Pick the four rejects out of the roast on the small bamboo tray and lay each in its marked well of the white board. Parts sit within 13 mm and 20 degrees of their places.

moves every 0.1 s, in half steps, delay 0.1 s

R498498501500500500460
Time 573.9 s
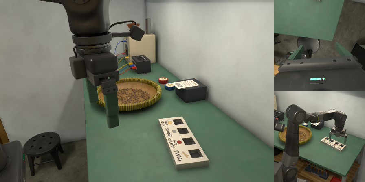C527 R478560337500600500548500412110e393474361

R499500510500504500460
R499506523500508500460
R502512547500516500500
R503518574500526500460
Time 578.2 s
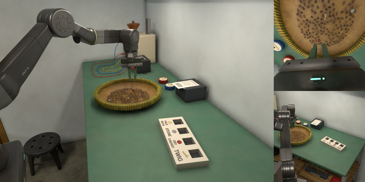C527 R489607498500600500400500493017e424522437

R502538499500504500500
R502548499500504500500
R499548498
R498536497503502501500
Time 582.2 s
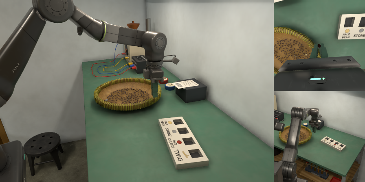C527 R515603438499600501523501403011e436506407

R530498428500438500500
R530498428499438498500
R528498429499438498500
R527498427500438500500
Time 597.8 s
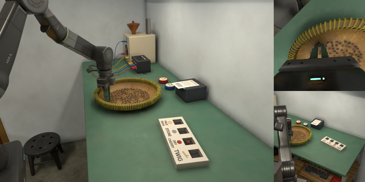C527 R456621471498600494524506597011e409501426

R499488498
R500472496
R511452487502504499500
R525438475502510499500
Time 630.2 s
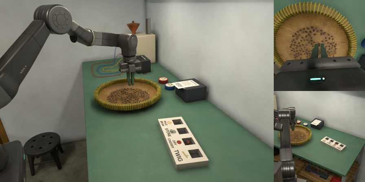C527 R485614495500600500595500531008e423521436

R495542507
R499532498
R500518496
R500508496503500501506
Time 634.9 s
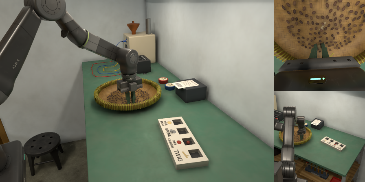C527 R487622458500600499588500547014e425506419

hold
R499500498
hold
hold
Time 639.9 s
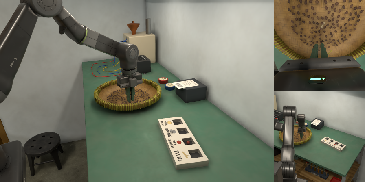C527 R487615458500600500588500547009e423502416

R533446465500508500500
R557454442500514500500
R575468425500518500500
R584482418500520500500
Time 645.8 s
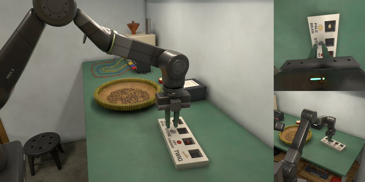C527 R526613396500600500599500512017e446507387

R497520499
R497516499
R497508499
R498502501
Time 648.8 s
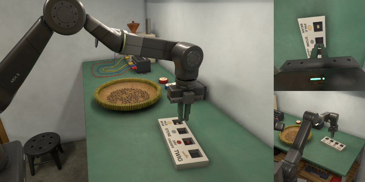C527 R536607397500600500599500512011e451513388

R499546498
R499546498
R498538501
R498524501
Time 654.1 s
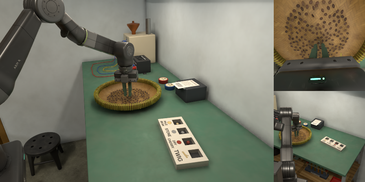C527 R483618474501600500598499481014e421508426

R497510499
R493504499
R487500501
R484498500
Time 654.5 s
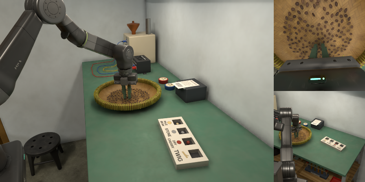C527 R481621474501600500598499481014e421509427

R484496500
R491488500
R499482498
R514484497
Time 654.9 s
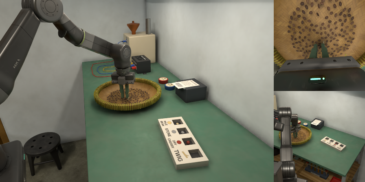C527 R479619475501600500598499481014e420508426

R528490496
R521496497
R508498498
hold
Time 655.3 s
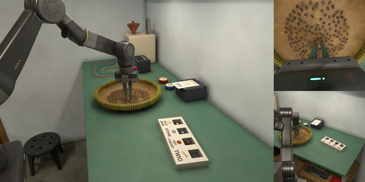C527 R483618474501600500598499481014e422508426

hold
R500508496501502502500
R500518496
R501520497500502500500
R499514498500502500500
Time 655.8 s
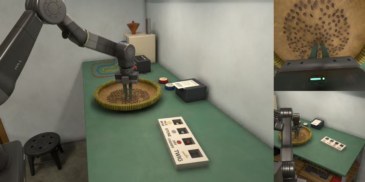C527 R483620474500600500598500480014e423510427

hold
hold
R499500498500500500497
R499500498
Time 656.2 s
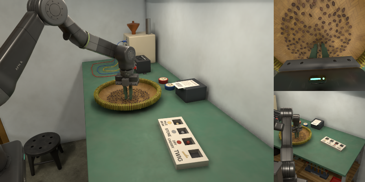C527 R483622474500600500598500479014e423510427

hold
hold
R499498498500500500497
hold
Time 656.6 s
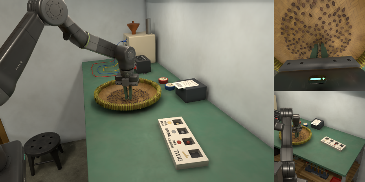C527 R483622474500600500598500479011e423511427

hold
hold
hold
R499500498500500500496
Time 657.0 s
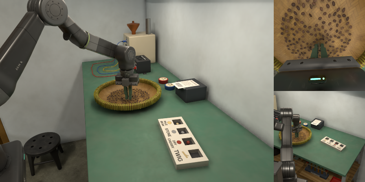C527 R483622474500600500598500479008e423511427

hold
hold
R499498498500500500508
hold
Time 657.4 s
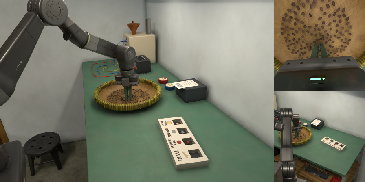C527 R483622474500600500598500479008e423511427

hold
hold
hold
hold
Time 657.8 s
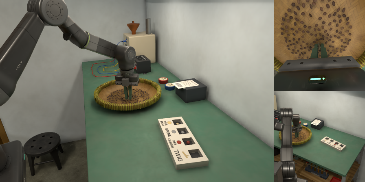C527 R483622474500600500598500479009e423511427

hold
hold
hold
hold
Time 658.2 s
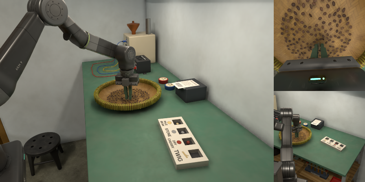C527 R483622474500600500598500479009e423511427

hold
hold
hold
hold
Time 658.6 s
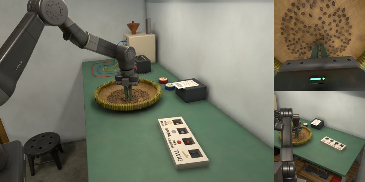C527 R483622474500600500598500479009e423511427

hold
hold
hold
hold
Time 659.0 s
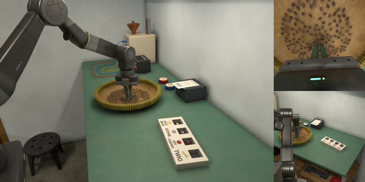C527 R483622474500600500598500479009e423511427

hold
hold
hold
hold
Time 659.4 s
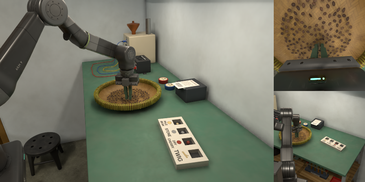C527 R483622474500600500598500479009e423511427

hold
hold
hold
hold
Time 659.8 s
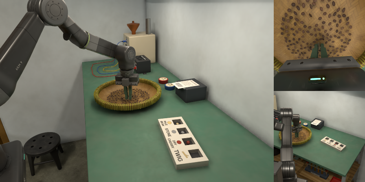C527 R483622474500600500598500479009e423511427

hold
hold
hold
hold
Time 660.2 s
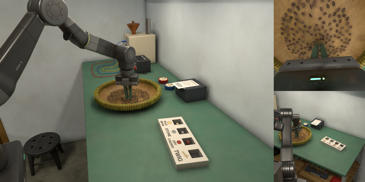C527 R483622474500600500598500479009e423511427

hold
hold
R499488498502500499500
R498476497
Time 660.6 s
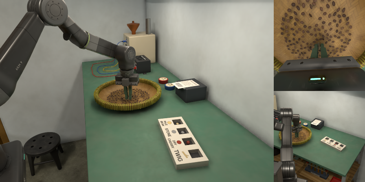C527 R483622474500600500598500479009e423511427

R498474497
R499478498
R500486500
hold
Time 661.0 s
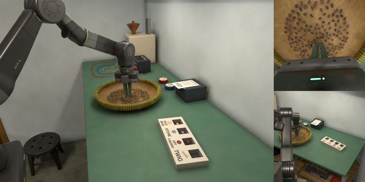C527 R483617474500600500598500479009e422508425

hold
R499486498
R501470493
R511454475
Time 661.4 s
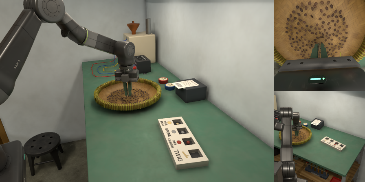C527 R483615474500600500598500479009e421507424

R525448451500498500500
R539456423500494500500
R550470402500490500500
R557480394500490500500
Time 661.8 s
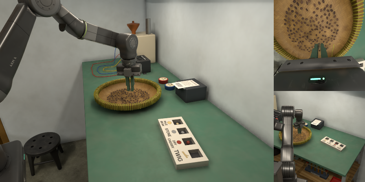C527 R490605461500600500598500482009e423501415

R556486392500490500500
R556492392500490500500
R556496392499490498500
R556498392497490499500
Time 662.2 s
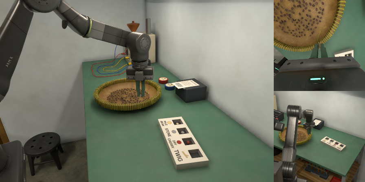C527 R501603441500600501599501489009e428499406

R556498392497488499500
R556500392500488500500
R554498393500490500500
R554498393499490498500
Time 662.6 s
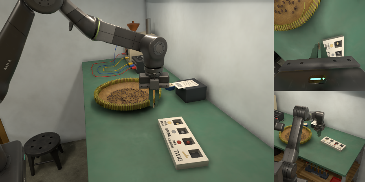C527 R515603414499600501600501499009e437500393

R554500393499490498500
R556500392500490500500
R557500394500490500500
R553500399499490498500
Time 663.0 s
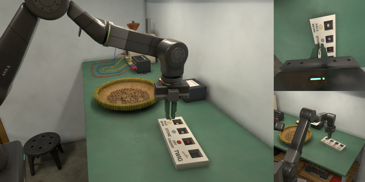C527 R526603393499600501600501506009e443504385

R548502406499492498500
R540502420
R532506438499496498500
R519506461
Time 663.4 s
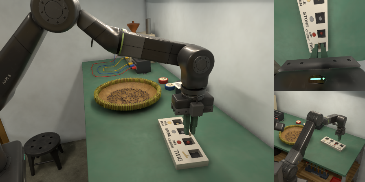C527 R537604372500600501599500511009e451510375

R510506481
R502504495
R497502499
hold
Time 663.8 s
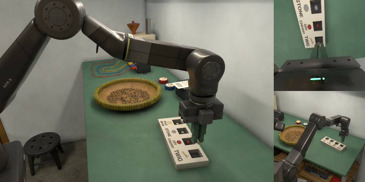C527 R540606366500600500599500513009e454513373

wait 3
R498498504
R496498505
hold
hold
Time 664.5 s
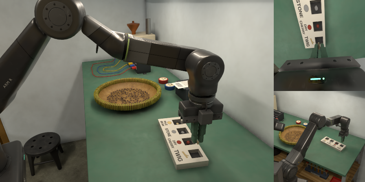C527 R540606367500600500599500513009e454512373

hold
R498508501
R498520501
R498536501
R498544501498500501500
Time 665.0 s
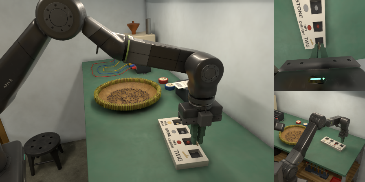C527 R540609367500600500599500513009e455514373

R498544501
R497536502500500500500
R497524499
R497516499
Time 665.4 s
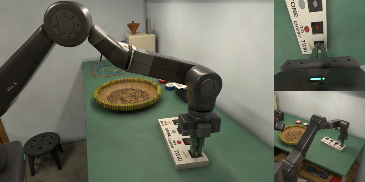C527 R540618367499600500599501513009e457517374

R498510501
R497502502500500500510
R497498502500500500503
hold
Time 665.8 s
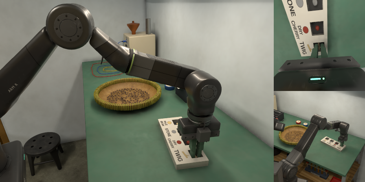C527 R540620367499600500599501513009e458519374

hold
hold
hold
R497498499
